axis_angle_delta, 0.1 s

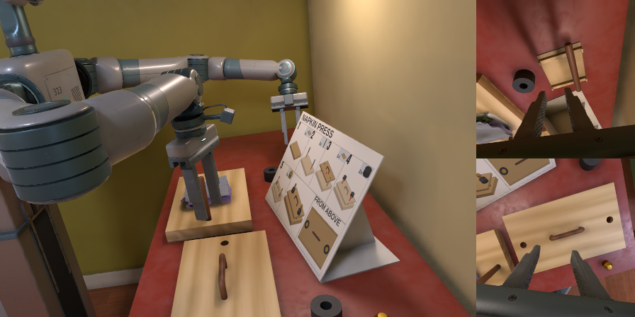R 466 -253 188, 5 -2 -100, -42 -91 0, 59. L 734 265 121, -6 -49 -87, 99 -16 2, 35. Base. Camera 557 -965 565, -2 93 -36, 99 -3 -14

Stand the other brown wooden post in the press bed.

right position: 0.0 0.0 0.0
left position: 3.2 -0.1 -3.5; rotation: -0.56 -0.27 0.78 7.6
base: 0.0 0.0 0.0
